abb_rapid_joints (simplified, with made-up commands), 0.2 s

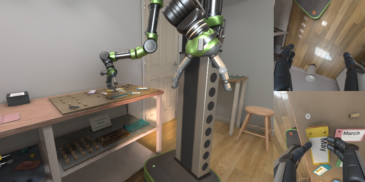R joints 26 1 83 31 -110 53, 404 -320 90, 0 0 -100, 25 -97 0, 39, tips 0 -29 146, 12 27 147, -12 27 147. L joints 22 -12 116 -42 -110 -89, 321 391 213, 0 0 -100, -58 82 0, 126, tips 0 75 145, 12 -74 147, -12 -74 147. Torso joints 839. Base. Camera 676 690 295, -42 -88 -22, -90 43 -3
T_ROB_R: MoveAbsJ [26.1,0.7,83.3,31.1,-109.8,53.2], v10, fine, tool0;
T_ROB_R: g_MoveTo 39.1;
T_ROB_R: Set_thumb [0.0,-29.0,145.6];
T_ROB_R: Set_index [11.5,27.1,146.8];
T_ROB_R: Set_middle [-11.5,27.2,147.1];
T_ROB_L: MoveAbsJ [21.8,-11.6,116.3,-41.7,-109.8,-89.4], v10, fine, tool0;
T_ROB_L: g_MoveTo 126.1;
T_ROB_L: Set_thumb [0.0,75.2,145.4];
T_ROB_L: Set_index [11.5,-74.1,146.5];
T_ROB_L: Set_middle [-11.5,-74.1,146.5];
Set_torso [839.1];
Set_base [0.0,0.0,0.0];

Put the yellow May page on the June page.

T_ROB_R: MoveAbsJ [26.1,1.1,80.9,30.7,-108.0,52.1], v50, fine, tool0;
T_ROB_R: g_MoveTo 24.5;
T_ROB_R: Set_thumb [0.0,-16.9,142.8];
T_ROB_R: Set_index [11.5,19.3,144.7];
T_ROB_R: Set_middle [-11.5,18.5,145.0];
Set_base [-0.1,0.0,0.0];
